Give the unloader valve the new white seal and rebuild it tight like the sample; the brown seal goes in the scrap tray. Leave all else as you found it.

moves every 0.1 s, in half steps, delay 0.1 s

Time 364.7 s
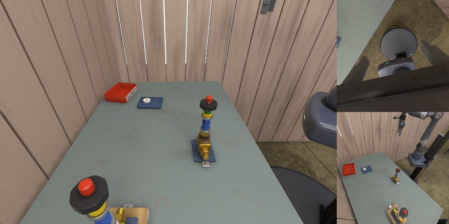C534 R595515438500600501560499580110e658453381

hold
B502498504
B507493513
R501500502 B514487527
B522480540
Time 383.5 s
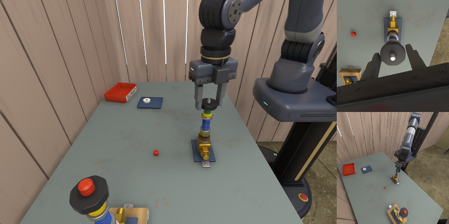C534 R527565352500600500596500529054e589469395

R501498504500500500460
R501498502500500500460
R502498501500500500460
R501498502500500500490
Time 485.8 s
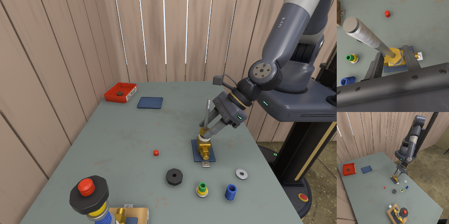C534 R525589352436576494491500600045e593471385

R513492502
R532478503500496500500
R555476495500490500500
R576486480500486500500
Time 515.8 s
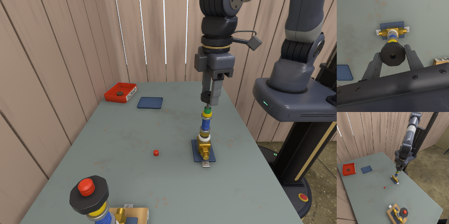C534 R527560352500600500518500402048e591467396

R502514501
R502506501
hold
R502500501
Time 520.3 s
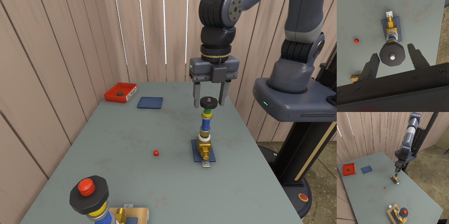C534 R527564352500600500598500522061e589468395

R501498502500390500500
R502498501498388501500
R502498501498388501500
R501498502498388501500
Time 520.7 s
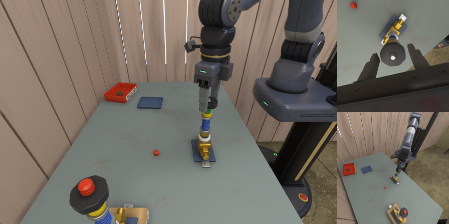C534 R527564352500600500558500581061e590468396

R501498502500390500500
R501498504500388500500
R502498501498388501500
R502498501498390501500
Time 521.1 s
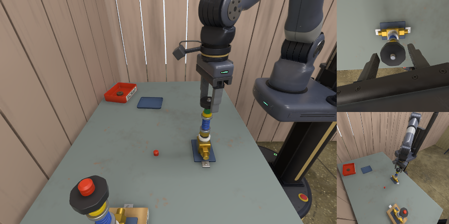C534 R527564352500600500468500595061e589468395

R501498504498388501500
R501498504500388500500
R501498502501388502500
R502498501499390502500
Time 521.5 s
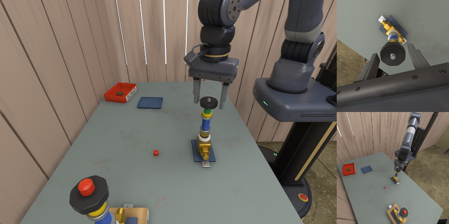C534 R527564352501600500408501540061e589468396

R502498501498390501500
R501498502500388500492
R501498502500388500500
R501498504498396501500
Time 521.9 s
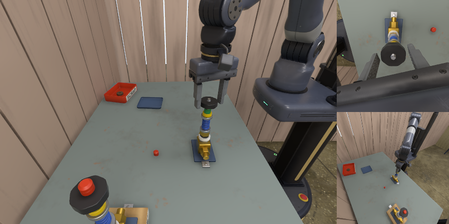C534 R527564352500600500409500459057e590468395

R501498504498436501500
R501498502500476500500
hold
R502500501500500500460
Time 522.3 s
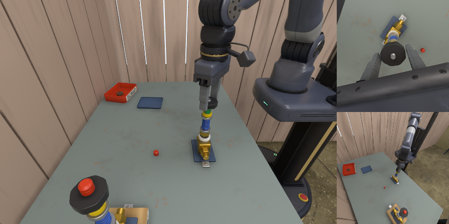C534 R527564352500600500440500420053e589468396

R503498503500502500460
R502498501500502500460
R502498501500500500490
R502498501500508500490
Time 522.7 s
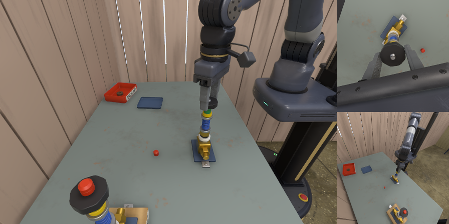C534 R527564352500600500439501420049e589468395

R502498501500546500490
R502498501500588500500
R502498501500608500500
R503498503500612500500
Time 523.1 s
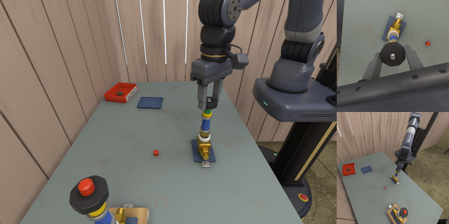C534 R527564352500600500416500445049e589468396

R503498503502612499500
R503498503502610499500
R503498503502612499500
R503498503502612499500
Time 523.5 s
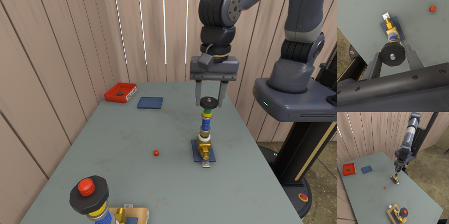C534 R527564352500600500403500525049e590468396

R503498503502610499500
R503498503499612498500
R503498503499612498500
R502498501501610498500
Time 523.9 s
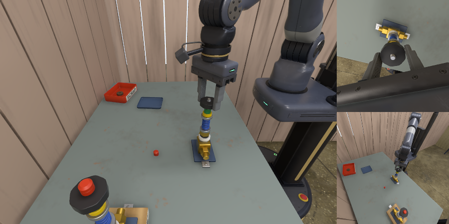C534 R527564352500600500454500589049e590468396

R502498501501610498500
R504498501499612498500
R502498501500612500500
R502498501502612499500
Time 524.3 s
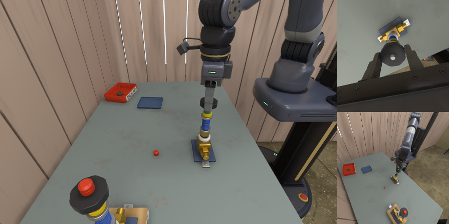C534 R527564352500600500535500594049e590468396

R502498501501612498500
R502498501501612498500
R502498501501612498500
R502498501501610498500
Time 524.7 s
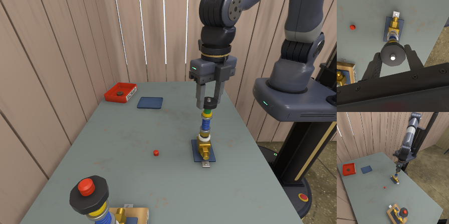C534 R527564352499600500589501546049e590468396

R502498501501612498500
R502498501499606498500
R502498501499566498500
hold
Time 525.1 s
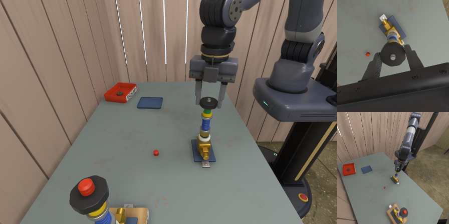C534 R527564352499600500590501457049e590468396

hold
hold
R502498501499498498513
R502498501499490498500
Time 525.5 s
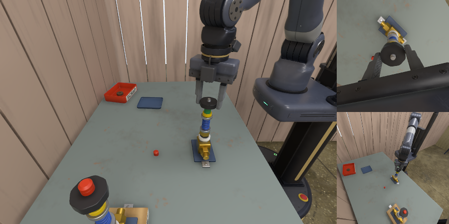C534 R527564352499600500585501448049e590468396

R502498501499452498500
R501498502500410500500
R501498502498392501500
R501500502498390501500
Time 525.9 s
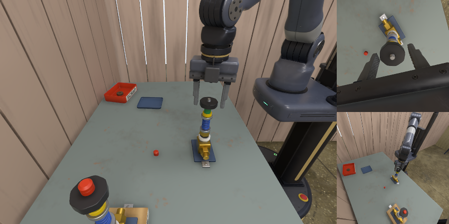C534 R527564352500600501598500481062e590468395

R501500504500390500500
R503498503500388500500
R502498501498388501500
R501498502498388501500
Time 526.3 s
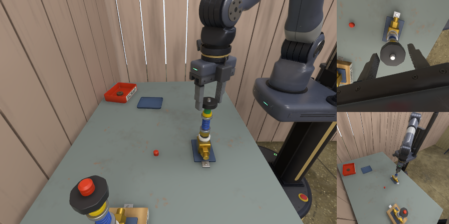C534 R527564352500600500586500551062e590468395

R501498504500388500500
R501498504500390500500
R502498501500390500500
R501498502498388501500
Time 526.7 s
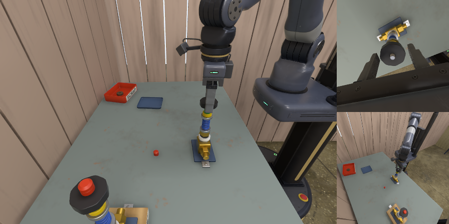C534 R527564352500600500509500600062e590468396

R501498502498388501500
R501498504500390500500
R502500501500388500500
R502500501498388501500
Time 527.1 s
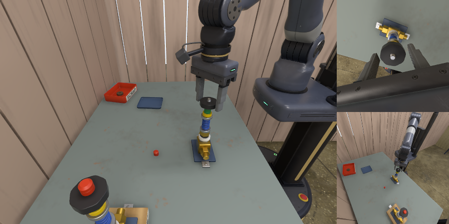C534 R527564352500600500433500574062e589468396

R501498502498388501500
R501498504499390502500
R501498502501390502500
R502498501500388500492
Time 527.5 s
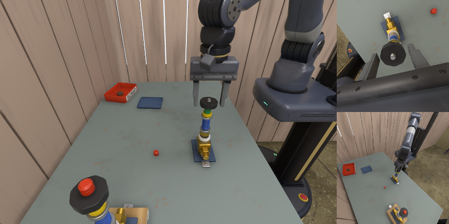C534 R527564352500600500400500500062e589468396

R502498501500390500500
R501498504498396501500
R501498502498436501500
R501498502500478500500
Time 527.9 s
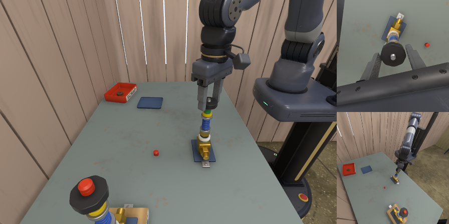C534 R527564352500600500432500427054e590468396

R502498501500496500500
R502498501500500500460
R501498504500500500460
R501500504500500500460
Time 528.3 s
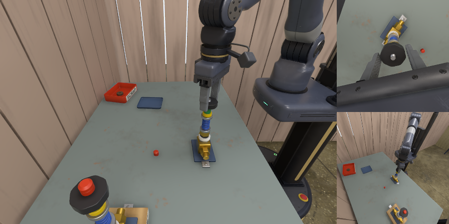C534 R527564352500600500440500420052e589468395

R501500504500500500490
R501500504500508500490
R501500504500548500490
R501500504500588500500
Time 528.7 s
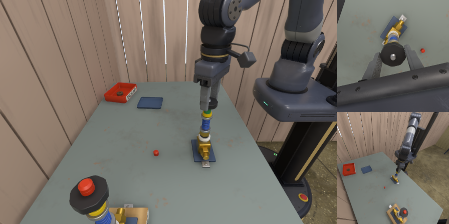C534 R527564352500600500438500422048e589468395

R501500504500608500500
R501500504502612499500
R501500504502614499500
R503500503502614499500
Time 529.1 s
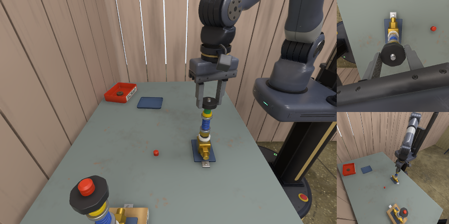C534 R527564352500600500402500483048e589468396

R503500503502612499500
R503500503501614498500
R503500503501614498500
R503500503501612498500
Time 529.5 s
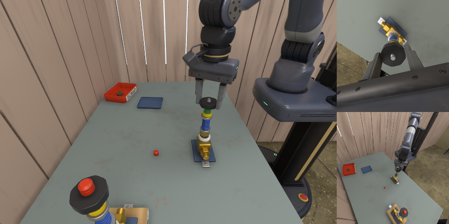C534 R527564352500600500422500563048e590468396

R505500503501612498500
R505500503499610498500
R505500503499612498500
R505500503499612498500
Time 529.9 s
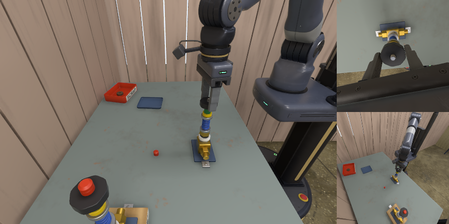C534 R527564352499600500494500600048e590468396

R504500501499612498500
R504500501499612498500
R504500501499612498500
R504500501499610498500
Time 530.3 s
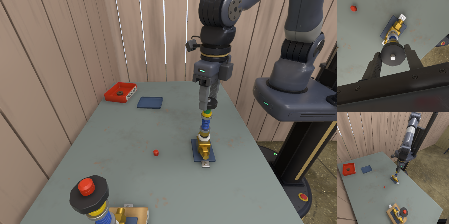C534 R527564352499600500571501571048e590468396

R504500501499612498500
R504500499499612498500
R504500499499612498500
R502500499499604498500
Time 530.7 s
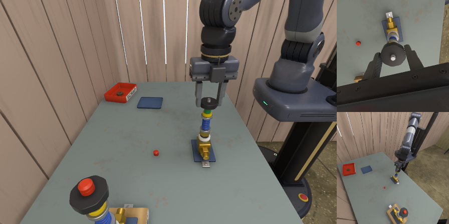C534 R527564352499600500600501496048e590468396

R502500499499566498500
hold
hold
hold
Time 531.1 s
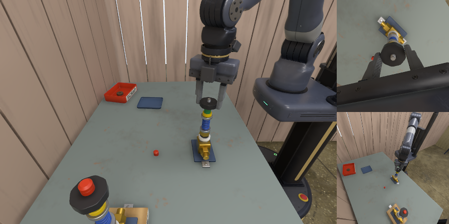C534 R527564352499600501585501448048e590468396

R502500499499498498514
R502500499499488498500
R502500499499450498500
R501498502498410499500
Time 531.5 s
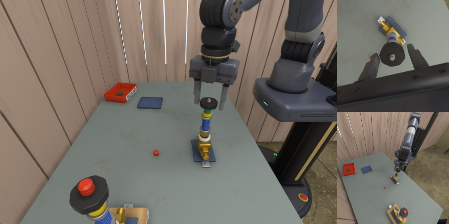C534 R527565352500600501587501451060e590468395

R501498502498392501500
R501498504498390501500
R502498501500388500500
R501498502500390500500
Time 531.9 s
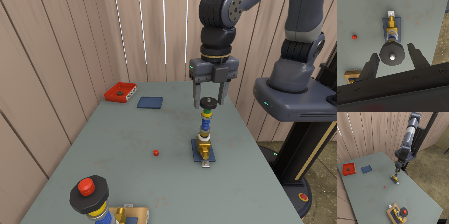C534 R527565352500600500595500532062e589468395

R501498502498388501500
R501498504498388501500
R503498503498388501500
R502498501500388500500
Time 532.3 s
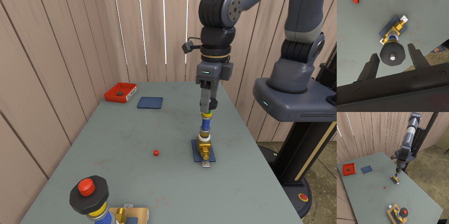C534 R527565352500600500540500592062e589468396

R501498502500390500500
R501498502498390501500
R501498502498390501500
R501498502500388500500
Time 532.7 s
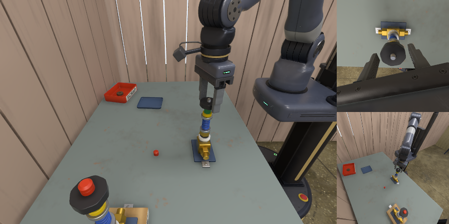C534 R527565352500600500459500591062e589468396

R502500501500388500500
R503500503498388501500
R501498504498388501500
R501498502499388502500
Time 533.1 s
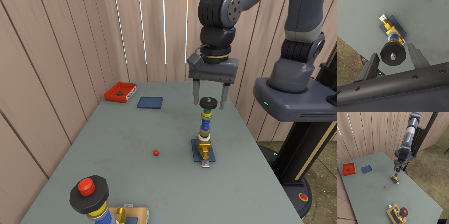C534 R527565352501600500409501541062e589468395

R501498502499388502500
R502498501500390500492
R501498504500390500500
R501498502498396501500
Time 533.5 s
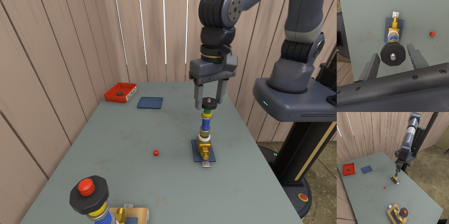C534 R527565352500600500413500450055e589468395

R501498502498434501500
R502498501500476500500
hold
R501498502500500500460
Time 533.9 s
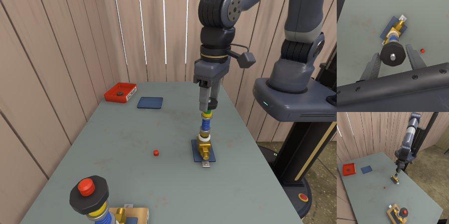C534 R527565352500600500440500420054e589468395

R501500504500502500460
R501500504500502500460
R501500502500500500490
R501500502500508500490
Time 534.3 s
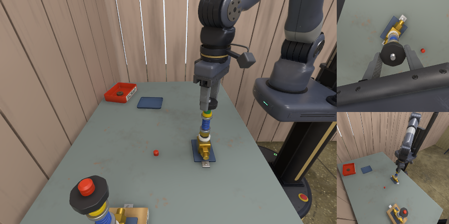C534 R527565352501600500439501421047e589469395

R501500502500546500490
R501500502500588500500
R502500501500608500500
R503500503502612499500
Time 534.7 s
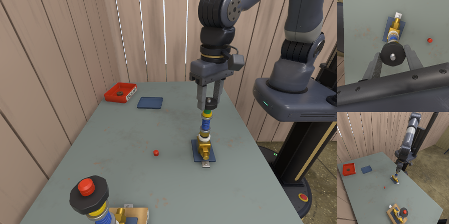C534 R527565352500600500411500454047e589469395

R503500503502614499500
R503500503502612499500
R503500503502612499500
R503500503501612498500
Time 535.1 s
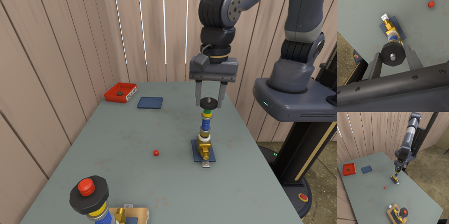C534 R527565352500600499403500525047e589468396

R503500503501612498500
R503500503501612498500
R503500503501610498500
R505500503501612498500
